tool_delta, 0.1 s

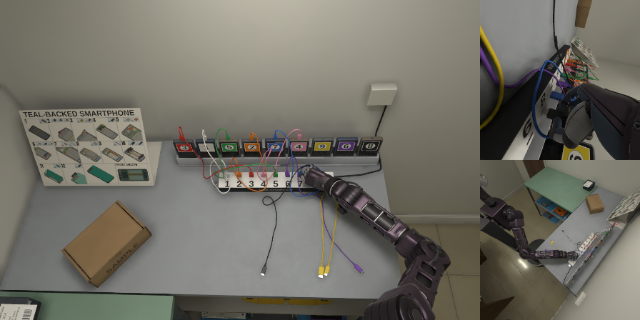R 151 1177 662, 1 52 86, -99 -9 7, 5, tips 14 26 90, 17 50 92, 6 38 53, -8 36 47, -18 35 43. Base. Camera 1240, -7 85 52, 100 8 0

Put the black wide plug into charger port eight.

R503499501500500500495t501512494i500488492m500500500r500500500l500500500 B500500500
